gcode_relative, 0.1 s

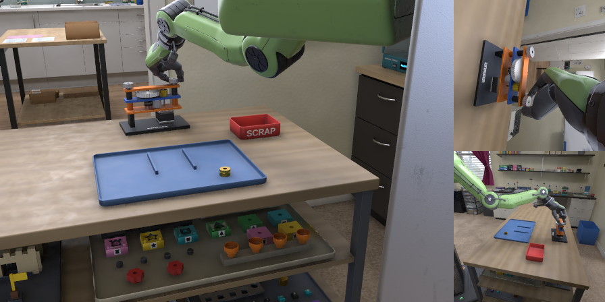R 643 -497 989, 2 -68 -73, 98 15 -12, 12, tips 15 28 124, 15 66 126, 6 45 63, -10 42 56. Base. Camera -135 445 1245, 51 -78 -36, -84 -54 -1

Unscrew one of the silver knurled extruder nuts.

G91 G1 X0.0 Y0.0 Z0.0 A0.0 B0.0 C0.0 S15.2
M100 (thumb) -0.1 -1.5 0.1
M100 (index) -0.1 1.6 0.1
